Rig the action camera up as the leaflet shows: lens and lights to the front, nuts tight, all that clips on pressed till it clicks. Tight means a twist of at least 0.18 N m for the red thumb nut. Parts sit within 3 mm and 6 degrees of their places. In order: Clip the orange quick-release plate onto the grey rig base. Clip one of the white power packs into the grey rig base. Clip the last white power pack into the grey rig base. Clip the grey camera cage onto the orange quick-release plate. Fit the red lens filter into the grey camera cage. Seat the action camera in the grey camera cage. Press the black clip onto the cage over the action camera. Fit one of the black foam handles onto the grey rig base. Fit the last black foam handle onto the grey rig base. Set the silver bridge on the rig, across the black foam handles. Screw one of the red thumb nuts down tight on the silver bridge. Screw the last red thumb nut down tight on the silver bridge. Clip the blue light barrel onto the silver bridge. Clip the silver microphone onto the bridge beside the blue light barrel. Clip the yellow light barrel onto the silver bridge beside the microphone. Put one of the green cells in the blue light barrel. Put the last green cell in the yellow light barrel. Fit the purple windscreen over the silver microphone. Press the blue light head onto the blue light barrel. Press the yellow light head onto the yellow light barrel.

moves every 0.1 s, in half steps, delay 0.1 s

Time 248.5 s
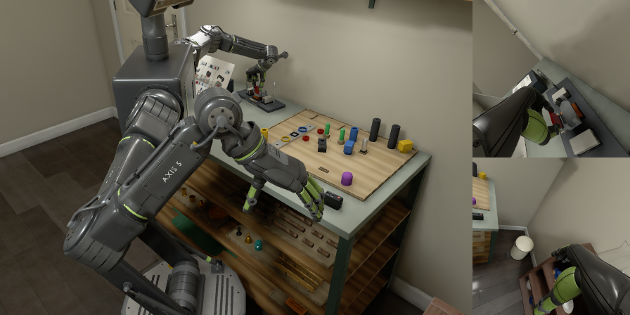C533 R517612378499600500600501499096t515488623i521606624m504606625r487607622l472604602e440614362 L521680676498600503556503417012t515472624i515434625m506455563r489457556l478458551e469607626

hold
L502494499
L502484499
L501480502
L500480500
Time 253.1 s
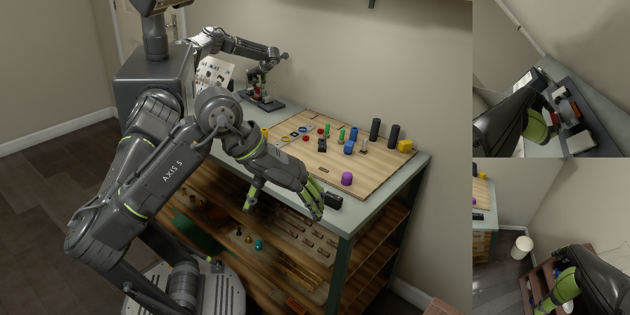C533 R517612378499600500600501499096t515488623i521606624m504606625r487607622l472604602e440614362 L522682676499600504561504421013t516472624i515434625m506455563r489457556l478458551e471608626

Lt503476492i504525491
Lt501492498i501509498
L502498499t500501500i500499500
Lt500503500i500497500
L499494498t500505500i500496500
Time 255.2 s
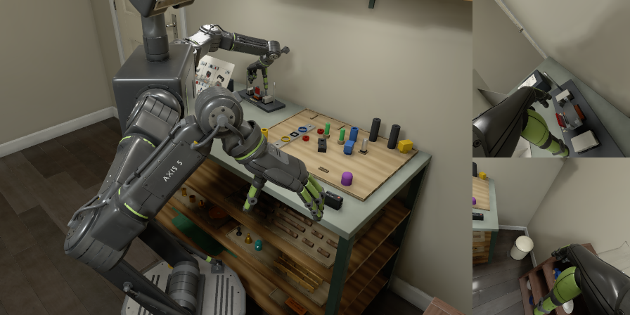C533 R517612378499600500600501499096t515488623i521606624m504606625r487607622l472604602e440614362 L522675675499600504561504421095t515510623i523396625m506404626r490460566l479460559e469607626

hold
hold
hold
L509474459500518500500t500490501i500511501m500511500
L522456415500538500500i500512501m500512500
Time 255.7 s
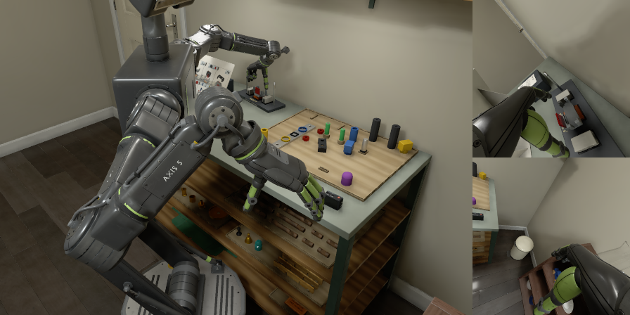C533 R517612378499600500600501499096t515488623i521606624m504606625r487607622l472604602e440614362 L522674674499600504560504420096t515512623i524395624m506394625r490460566l479461559e469607626

L528470390500548500500t500491501i500512500m500512500
L531494376499554503500t500493501i500504500m500505500
L533506373498556501500t500497500i501500500m501500500
L535508372498556501500t500490501i500503501m500503500r500500499l500499499
L535508372498556501500t500498500i500501500r500500499l500499500
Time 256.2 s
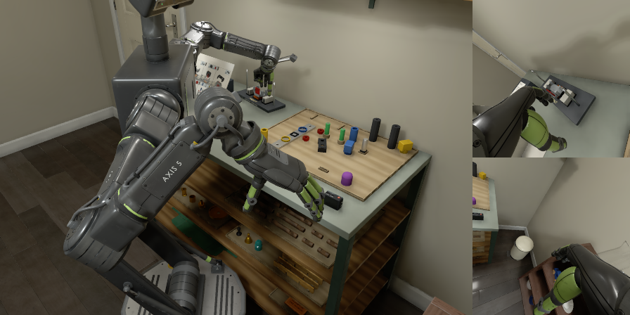C533 R517612378499600500600501499096t515488623i521606624m504606625r487607622l472604602e440614362 L531670643500600504516504401076t515499625i524408626m506406625r490460566l479461559e461604628

L535508372497556502500t500492500i499504500m500505499l500500499e522502498
L533508373497556502500t500502500i500498500m500501500r500500501l501500501e531502497
L533506373497556499500t500503500i500499500r500500501e540506492
L534508374497554499500e547508489
L533506375498554501500
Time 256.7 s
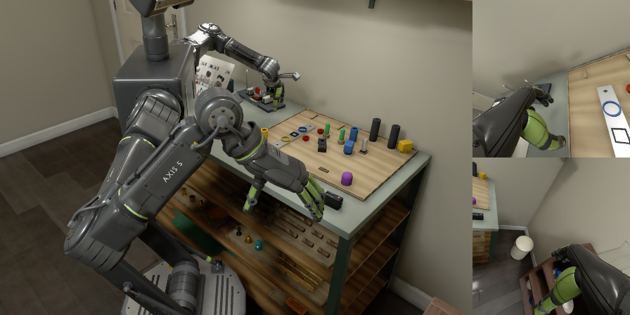C533 R517612378499600500600501499096t515488623i521606624m504606625r487607622l472604602e440614362 L541673604501600502459503409072t515496625i523409626m506410625r490460566l479461560e471606626

L533508375498556501500
L534508374498556501500
L533508373498556501500
L533506375498554501500e569508466
L533506375498554501500
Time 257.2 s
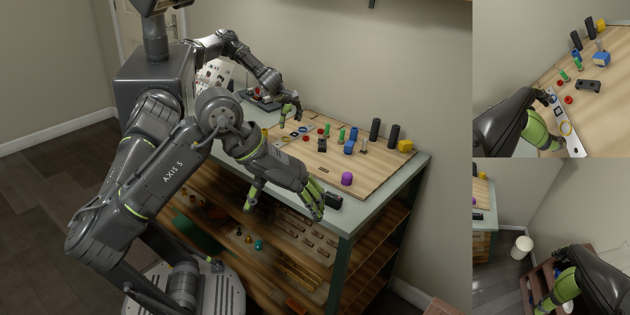C533 R517612378499600500600501499096t515488623i521606624m504606625r487607622l472604602e440614362 L550675569500600501418501443072t515497625i523409626m506410625r490460566l479461560e489609618

L533506375498556501500
L530508375498556501500
L531506376497554499500e565504445
L534506377497554499500
L534504377498554501500
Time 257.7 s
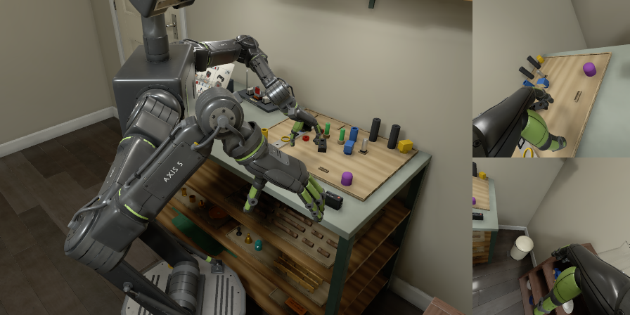C533 R517612378499600500600501499096t515488623i521606624m504606625r487607622l472604602e440614362 L558677538500600500401500486072t515497625i523409626m506410625r490460566l479461560e504612607

L533506375498556501500
L532506378499556498500e554500424
L531506376497556499500e550496421
L532504378498554501500e545496415
L531504381498552501500
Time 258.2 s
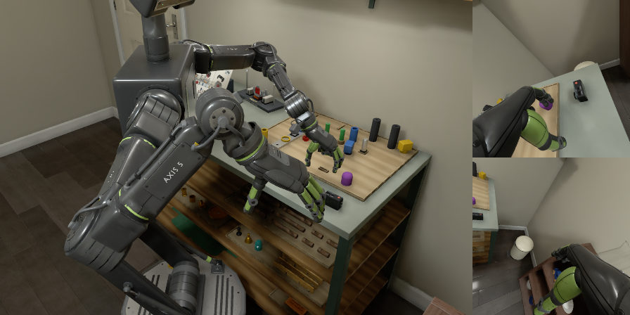C533 R517612378499600500600501499096t515488623i521606624m504606625r487607622l472604602e440614362 L567679503499600500408499539072t515497625i523409626m506410625r490460566l479461560e520612586

L529504392497548499500
L521516425497534499500
L512526462497518499500
L502518489
L500504500499502498500
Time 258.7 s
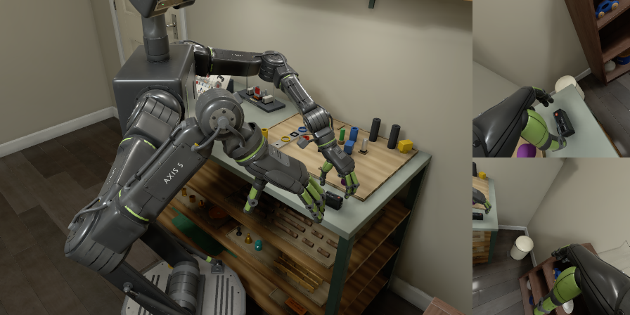C533 R517612377499600500600501499096t515488623i521606624m504606625r487607622l472604602e440614362 L573684481498600500425498566073t515497625i523409626m506410625r490460566l479461560e527615567

L500498504
hold
hold
hold
L498498504
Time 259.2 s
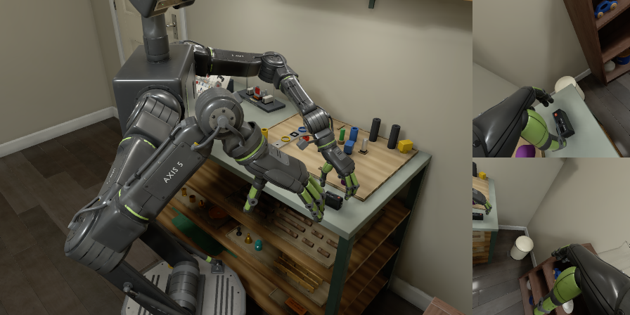C533 R517612378499600500600501499096t515488623i521606624m504606625r487607622l472604602e440614362 L573684481499600500425499566073t515497625i523409626m506410625r490460566l479461560e527615566

L499498506
hold
hold
hold
L494512502
L489526502499500498500
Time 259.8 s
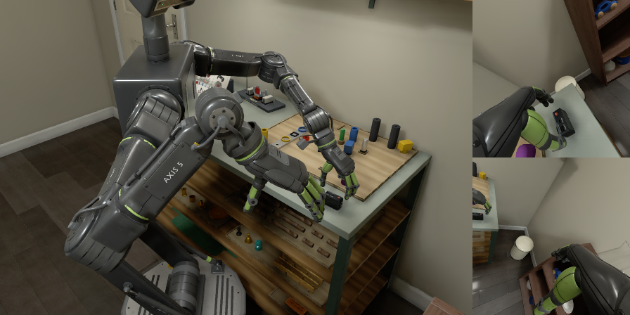C533 R517612378499600500600501499096t515488623i521606624m504606625r487607622l472604602e440614362 L573684482499600500425499566073t515497625i523409626m506410625r490460566l479461560e527615567

L492530503e498516497
L497526502t500496500i500504500m500506500e498512494
L497514502t500490500i500510500m500512500e500508496
L497504502i500510500m500512500e499506498
Lt500491500i500510500m500505500e501500497
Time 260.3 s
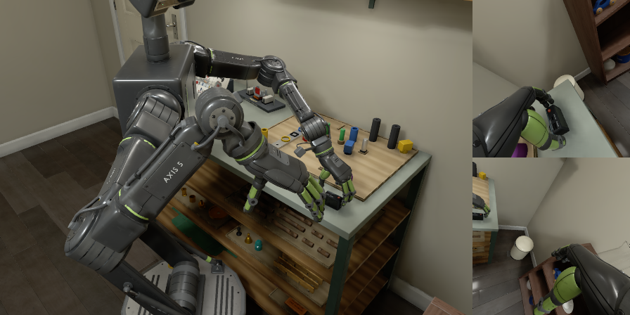C533 R517612378499600500600501499096t515488623i521606624m504606625r487607622l472604602e440614362 L572691482499600500425500566064t515493625i523413626m506415625r490460566l479461560e526619566

Lt500503500i500504500m500500499
L498498501t500496499m500504499r500500499
Lt501479497i499509498m500512497r500500497l500500498
Lt503462492i499516497m500518496
L498494501t503459489i499519496m499520494r500500497l500500497
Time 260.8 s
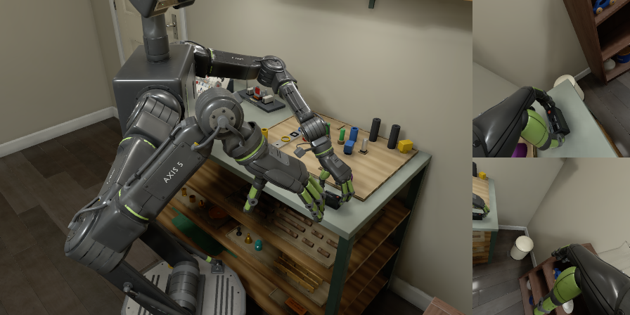C533 R517612378499600500600501499096t515488623i521606624m504606625r487607622l472604602e440614362 L572691482499600500425500566054t515490624i523420625m506421625r490460565l479461559e526619566

L498470504t503457488i498522496m499522494r500500497
L495448515499496498500t503459489i498521496r500500497l501499498
L488450555500478500500t502462490i498520496m500521494r500500497l501499498
L475462596500460500500t502467493i499517497m500518495r500500497l501499498e478480578
L471474620500450500500t501473495i499514498m500515496l500500498e467488590
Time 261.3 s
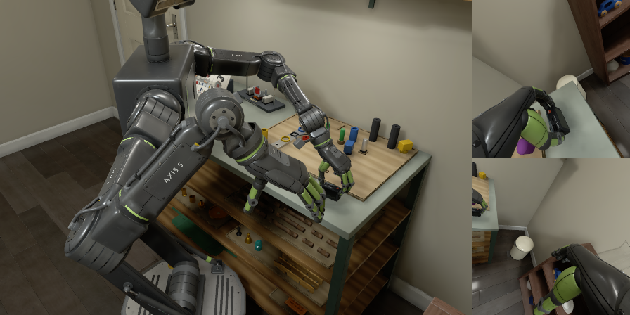C533 R517612377499600500600501499096t515488623i521606624m504606625r487607622l472604602e440614362 L571684487500600500421500561052t516489625i523421625m506421625r490460561l479460555e525615572

L470480628500448500500t500477496i499512498m499513497r500499497l500500498e458494590
L468486629500448500500t500481498i499510499m499512498l500500498e454496581
L468484629501446502500t500482498i500509499m500511498l500499498e449494580
L469486626501446502500r499499499e446494572
L469486626501448502500t501474496i499511499m500512497l500499499e443490567
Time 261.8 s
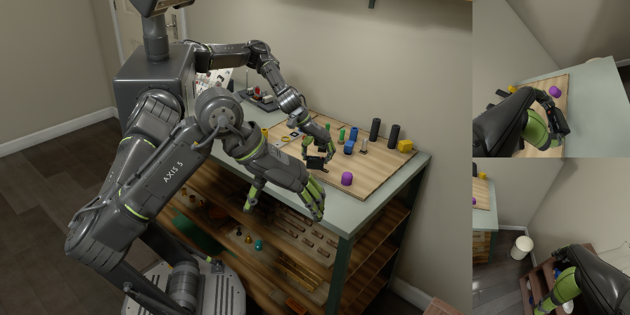C533 R517612378499600500600501499096t515488623i521606624m504606625r487607622l472604602e440614362 L563678520500600499401500517054t515490624i523421625m506422625r490459557l479459552e513613597

L470484628501448502500t502469494i499513498m499515496r500499499e439484564
L468486629500448500500t502467494i498514498m499516496r500499499
L468486629500448500500
L466486630501446502500t502469495i499514498r500499499
L467484627501446502500
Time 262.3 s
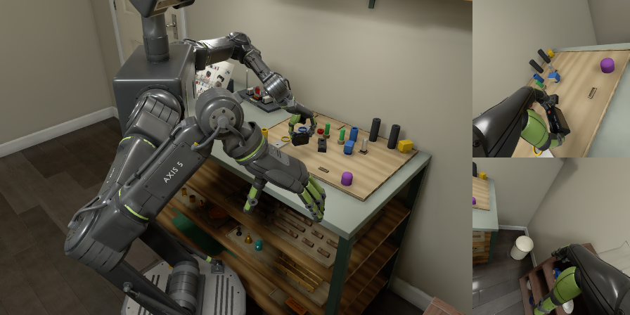C533 R517612378499600500600501499096t515488623i521606624m504606625r487607622l472604602e440614362 L555674555501600499405501468053t515490624i523421625m506422625r490458556l478458551e495610614

L467484627501448502500t501471495m500515496e433480535
L469484626501448502500
L470486625501448502500t501473495i499512498m500514496
L470486628501448502500
L469484626500448500500t501474496
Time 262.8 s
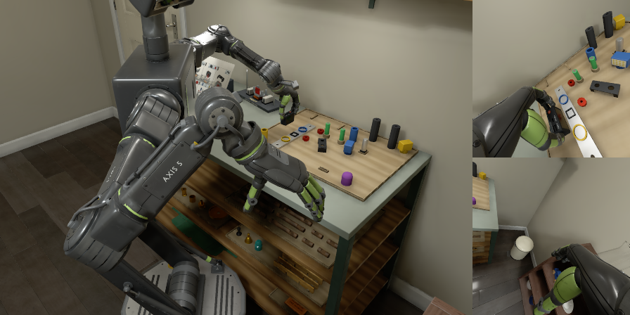C533 R517612378499600500600501499096t515488623i521606624m504606625r487607622l472604602e440614362 L546670589500600499433500426053t515490625i524421625m506422625r490457556l478458551e476606624

L467484627500448500500
L469484626502448499500
L470484625503448501500
L469484626501448502500t502472495
L469484624500448500500
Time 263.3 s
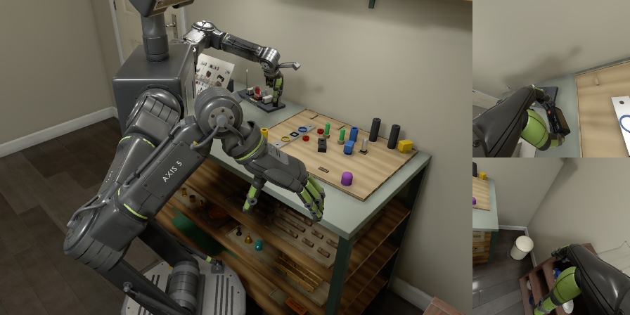C533 R517612378499600500600501499096t515488623i521606624m504606625r487607622l472604602e440614362 L538666624501600500476500403053t515490624i524422625m507422625r490457556l478458551e462603628

L470484625500448500500
L469484624500448500500
L468484622500448500500
L471482622502448499500
L471486620503450501500
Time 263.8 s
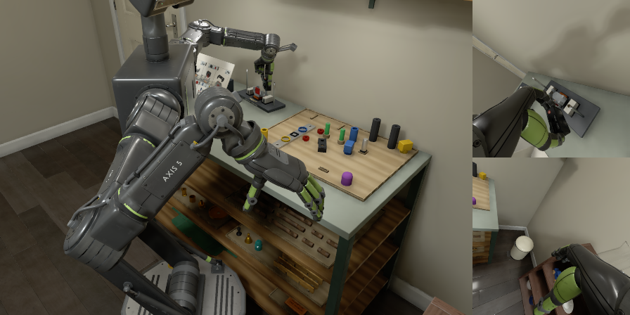C533 R517612378499600500600501499096t515488623i521606624m504606625r487607622l472604602e440614362 L530663658501600499526498403053t516490624i524421625m507422625r490457556l478458551e460603628

L476506600501458502500e550504492
L483528574501468502500e555504489
L492542540503482501500
L499544513
L502528499
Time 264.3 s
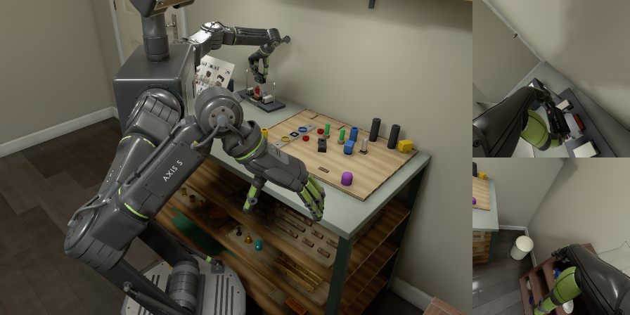C533 R517612378499600500600501499096t515488623i521606624m504606625r487607622l472604602e440614362 L524667683500600498558499418053t516490624i524421625m507422625r490457556l478458551e472605625

L501508497502502499500
hold
hold
hold
Lt501473496
L501496497
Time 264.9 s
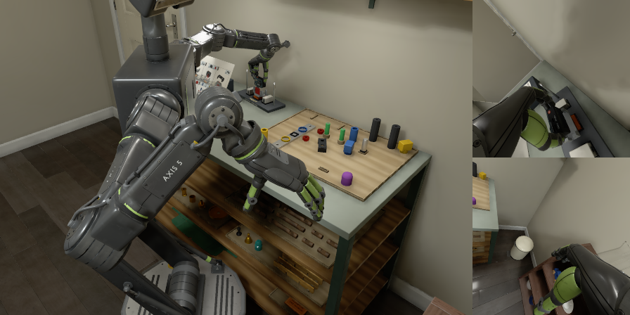C533 R517612378499600500600501499096t515488623i521606624m504606625r487607622l472604602e440614362 L524671683501600499557499418053t516490624i524421625m507422625r490457556l478458551e473606625

L501496494
hold
L499498498t502472495
hold
L498498501502500499500t502470495i499513498m499515496
L497504502507502496500
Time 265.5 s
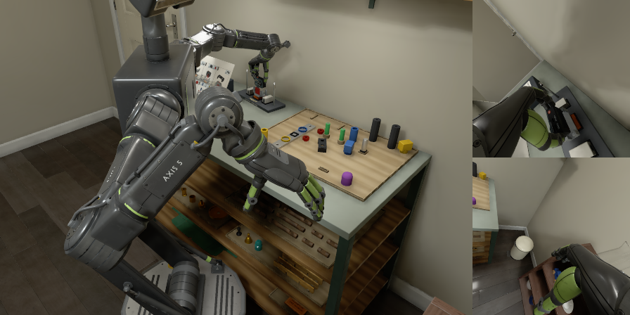C533 R517612378499600500600501499096t515488623i521606624m504606625r487607622l472604602e440614362 L525671682501600500557499418053t516490624i524422625m506422625r490457556l478458551e473606625

L494508502512504493500
L493510500512502490500t501471495
L494510494510500486500
L497510495
L496508498
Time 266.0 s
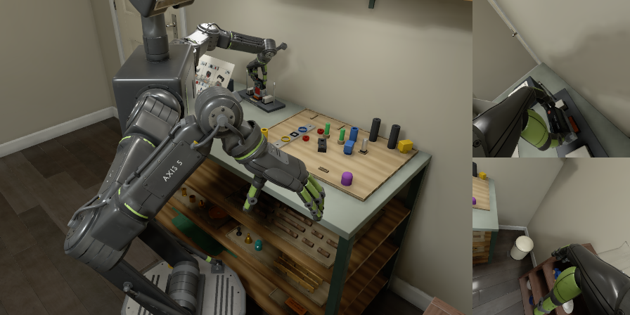C533 R517612378499600500600501499096t515488623i521606624m504606625r487607622l472604602e440614362 L524674682509599509556502417053t516490624i524422625m506422625r490457556l478458551e467605627

L496508498
L496508498497500502500
L500508500494500509500
L504508502488500515500
L505510504486500516500
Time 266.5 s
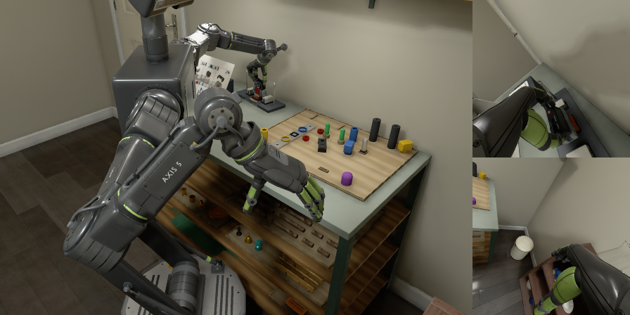C533 R517612378499600500600501499096t515488623i521606624m504606625r487607622l472604602e440614362 L524674682506600507556503417053t516490624i524422625m506422625r490457556l478458551e467606627

L505512504486500516500
L504514502490500511500
L500514500
hold
Lt502469495
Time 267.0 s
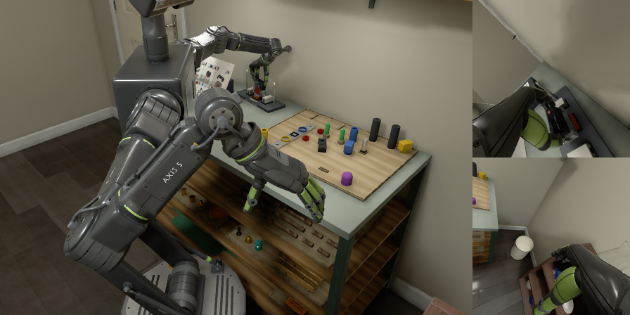C533 R517612377499600500600501499096t515488623i521606624m504606625r487607622l472604602e440614362 L525675683497600501555503417053t516491624i524422625m506423624r490457556l478458551e476608624

hold
hold
L498496501
L498482501
L499478503494498499500t502467494m500515496
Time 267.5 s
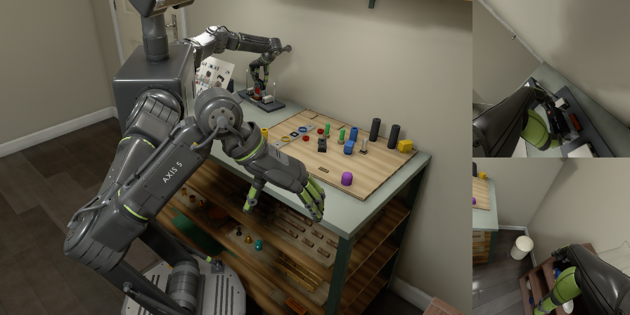C533 R517612378499600500600501499096t515488623i521606624m504606625r487607622l472604602e440614362 L525673683496600500555502417053t516490625i524422625m506422625r490457556l478458551e475607624

L498478501
Lt501469494
L499492498
hold
hold
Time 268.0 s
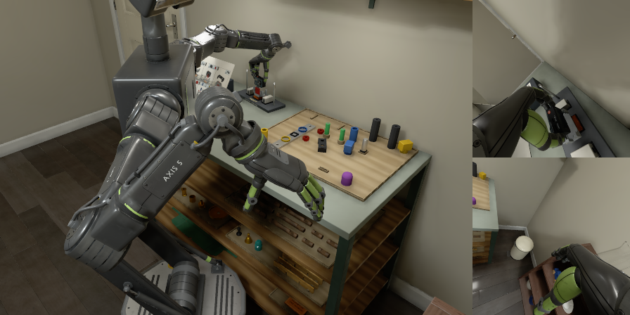C533 R517612378499600500600501499096t515488623i521606624m504606625r487607622l472604602e440614362 L525671683497600499556501417053t516490625i524422625m507422625r490457556l478458551e475606624

L500504496503500498500t501471495m499514496
L498512494510500496500
L494512494511500491500t501472496i499511499
L494510494510500486500
L495508496
